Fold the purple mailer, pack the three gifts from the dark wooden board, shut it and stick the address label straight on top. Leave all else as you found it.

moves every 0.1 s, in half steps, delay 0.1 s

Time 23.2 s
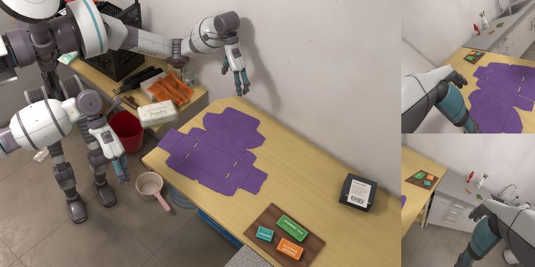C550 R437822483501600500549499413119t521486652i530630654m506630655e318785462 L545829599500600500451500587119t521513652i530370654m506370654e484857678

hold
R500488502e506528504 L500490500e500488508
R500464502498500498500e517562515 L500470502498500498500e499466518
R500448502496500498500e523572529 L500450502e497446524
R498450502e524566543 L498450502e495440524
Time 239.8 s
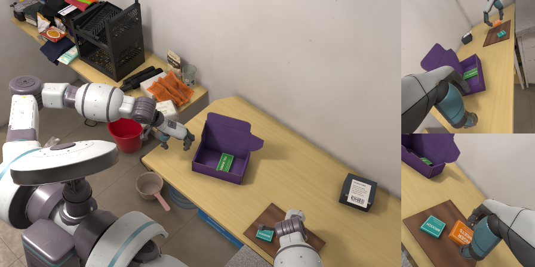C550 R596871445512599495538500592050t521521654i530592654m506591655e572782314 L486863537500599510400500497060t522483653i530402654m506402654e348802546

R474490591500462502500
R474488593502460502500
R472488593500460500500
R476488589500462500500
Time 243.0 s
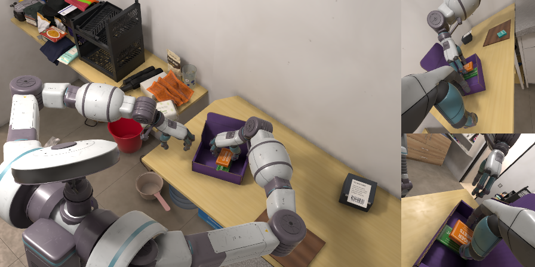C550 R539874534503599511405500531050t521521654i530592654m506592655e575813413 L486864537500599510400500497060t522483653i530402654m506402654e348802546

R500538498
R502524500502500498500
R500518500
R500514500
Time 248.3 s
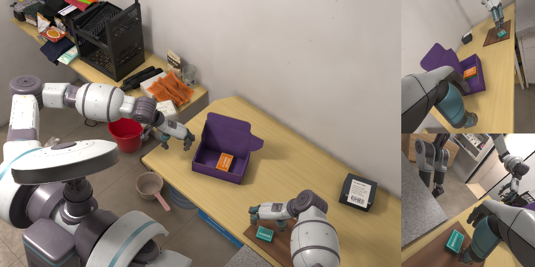C550 R576870452504599511406500534077t521509654i530607654m505606655e580794334 L486864537500599510400500497060t522483653i530402654m506402654e348801546

R498558498e502510508
R500546498
R500534498
R498526498
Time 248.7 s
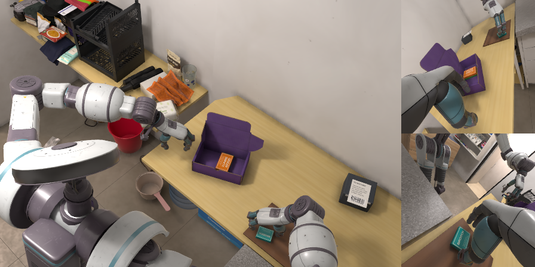C550 R576880451504599511406500534076t521510653i530606654m505606655e580796335 L486864537500599510400500497060t522483653i530402654m506402654e348802546

R500524500
R500522500
R500514500
hold
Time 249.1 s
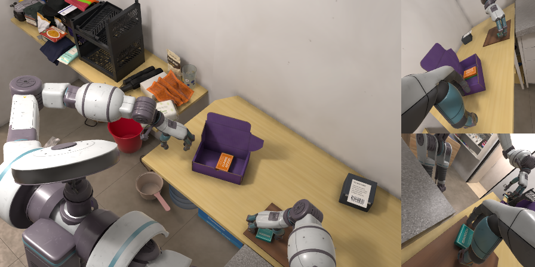C550 R576885451504599511406500534076t521510653i530606654m505606655e580798336 L486864537500599510400500497060t522483653i530402654m506402654e348802546

hold
hold
Rt500505500i500496500m500496500
Rt500506500i500494500m500495500
Rt500506500
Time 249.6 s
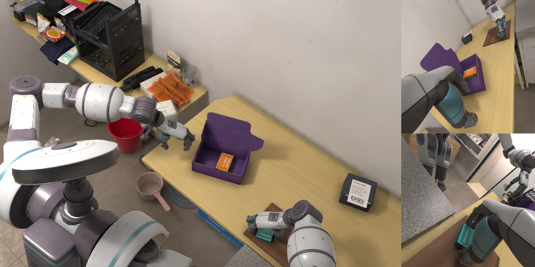C550 R576886451504599511406500534072t521512653i530604654m505604655e580798336 L486864537500599510400500497060t522483653i530402654m506402654e348802546

Rt500505500i500495500m500495499
Rt500504500i500495500m500495499
Rt500504500i500495500m500495500
Rt500503500i500495500m500496500
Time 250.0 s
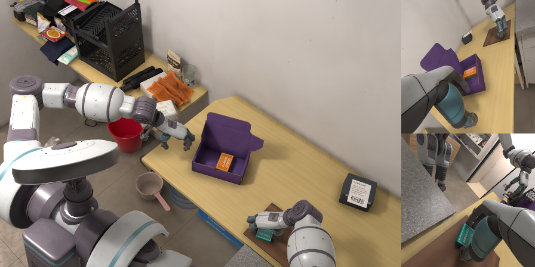C550 R576886451504599511406500534060t522518653i530598654m505598654e580798336 L486864537500599510400500497060t522483653i530402654m506402654e348802546

Rt500499500i500495500m500496500
Rt500501500i500499500m501500500
Rt500505500i500498500
Rt500510500i500497500m500499500
Rt501511499i500496499
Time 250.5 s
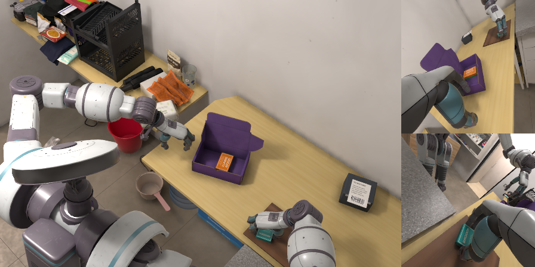C550 R576886451504599511406500534058t521518653i530596655m506596654e580798336 L486864537500599510400500497060t522483653i530402654m506402654e348802546

Rt501510499i500494499m500496499
Ri500493499m500495499
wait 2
R500484500
R500466502
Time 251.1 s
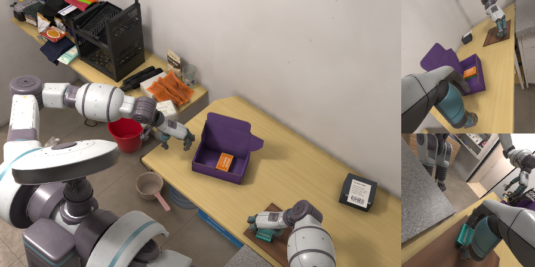C550 R576886451504599511406500534055t522520653i530595654m506596654e580798336 L486864537500599510400500497060t522483653i530402654m506402654e348802546

R500444506
R499434514500498500500
R502436542
R501452572
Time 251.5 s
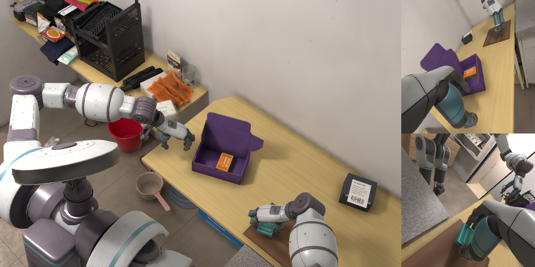C550 R576874453504599512406500534055t522520653i530595654m506595654e580796335 L486863537500599510400500497060t522483653i530402654m506402654e348802546

R503472594e520518583
R503482604
R503484606
R501486604
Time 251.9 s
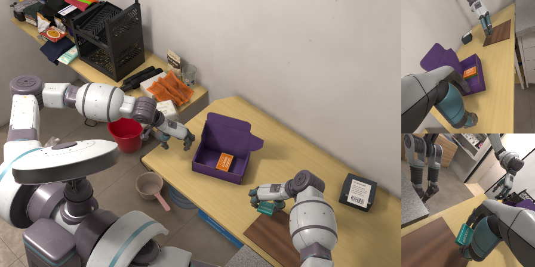C550 R576868473504599511406500534055t522520653i530595654m506595654e584799351 L486864537500599510400500497060t522483653i530402654m506402654e348802546

R501484602
R501484602e503510600
R499486604e499504602
R495486604502498498500
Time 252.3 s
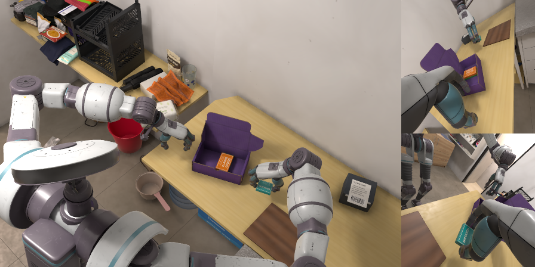C550 R576864494504599511406500534055t522520653i530595654m506595654e585804372 L486863537500599510400500497060t522483653i530402654m506402654e348802546

R483490601
R464492594
R444496583t499510499m500497500e488504575
R425500568e487502561
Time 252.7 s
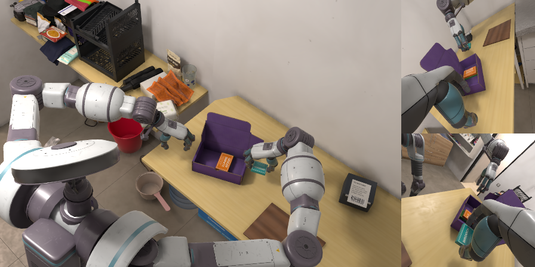C550 R571862515504599511405500533055t522520653i530595654m506595654e583805393 L486864537499599510400500497060t522483653i530402654m506402654e348802546

R413506554e488506549
R408506548e488510543
R406510545500498500500e486512543
R410506544e484510545
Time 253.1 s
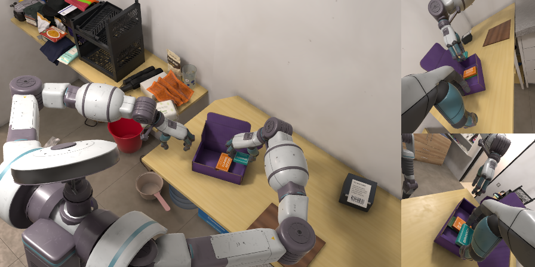C550 R553864527504599511405501533055t521520653i530595654m506596655e580806404 L486864537499599510400500497060t522483653i530402654m506402654e348802546

R426504536e486508537
R445506525e489508527
R471502511e495504512
hold
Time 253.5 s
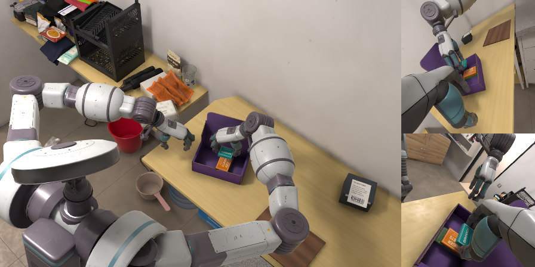C550 R538865534505599511405501532055t520520653i530595654m506596655e577808413 L486864537500599510400500497060t522483653i530402654m506402654e348802546

R502500500
Rt502510499
R500504500
R502514498500502500500
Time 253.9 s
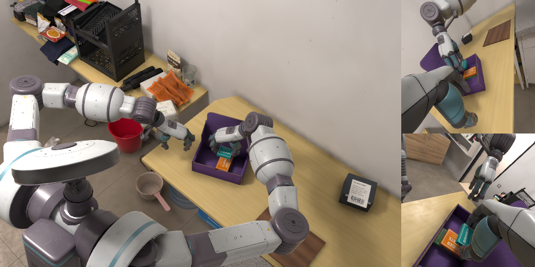C550 R538865534504599511405500532055t521520653i530595654m506596655e577808413 L486864537500599510400500497060t522483653i530402654m506402654e348802546

R504530496500504500500
R506542496
R504544498
R500544500
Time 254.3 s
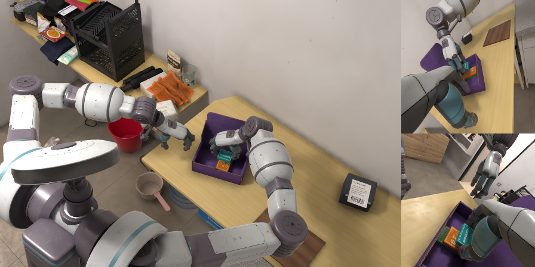C550 R539871533504599511406500534055t522520653i530595654m506596655e577811412 L486864537500599510400500497060t522483653i530402654m506402654e348802546

R500540500
R500530500e498508498
R500520500e498504498
R500514500e498504498
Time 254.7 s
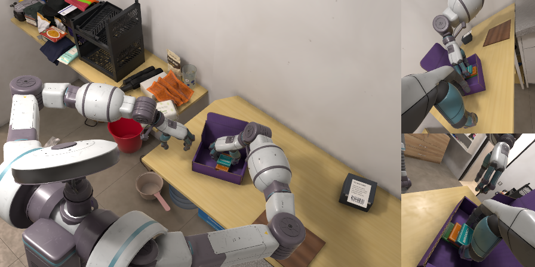C550 R539879533504599511406500534055t522520653i530595654m506596655e575815412 L486864537500599510400500497060t522483653i530402654m506402654e348802546

R498514498e498506498
R498510500e500504498
R500510500500500500500e500504500
R500508500
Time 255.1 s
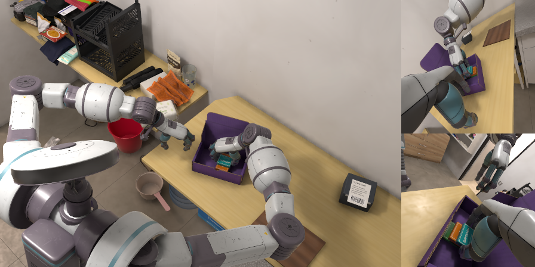C550 R539880533504599512406500534055t521520653i530595654m506596655e575815412 L486864537500599510400500497060t522483653i530402654m506402654e348802546

hold
Rt500507499i500496500
R500504500t500502500i500498500m500499500
R500502500t500499500i500501500m500501500
hold
Ri500501500m500501500
Rt500499500i500501500m500501500
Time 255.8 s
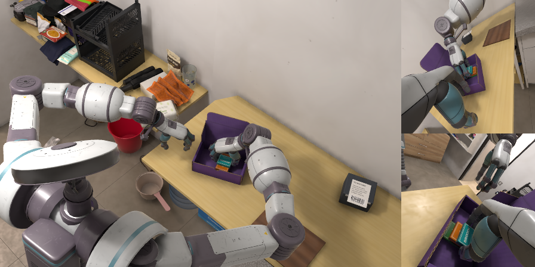C550 R539881533504599512406500534058t521518653i530596654m506597655e575815412 L486864537500599510400500497060t522483653i530402654m506402654e348802546

Rt500497500i500503500m500504500
Rt500496500i500504500
Rt500497500i500503500
R500498500t500503500i500498500m500497500
R500484500t500506500i500495500m500495500
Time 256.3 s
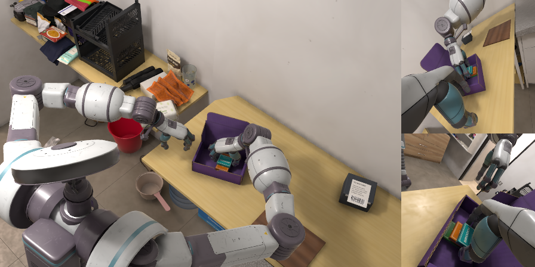C550 R539881533504599512406500534065t521515653i530600654m506600655e575815412 L486863537500599510400500497060t522483653i530402654m506402654e348802546

R500466500m500495500
R500444500t500505500i500495500m500495500
R504432498t500501500i500499500m500499500e510468498
R525432487498504502500t500504500i500497500m500498500e515464485
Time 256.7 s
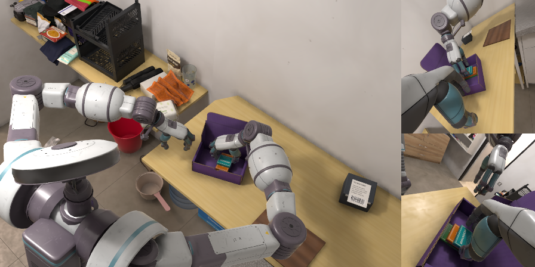C550 R539874533505599512406500534055t521520653i530595654m506595655e576813412 L486863537500599510400500497060t522483653i530402654m506402654e348802546

R551446476498506502500t500501500i500499500e519470469 L506502500
R578470462498510502500t500501500e518482457 L532508492502508500500
R594488457498510502500t500505499i500496499m500497499e518488449 L561510485502516500500
R602496455498512502500t500501500i500499500m500500499e516490449 L579512482504520500500
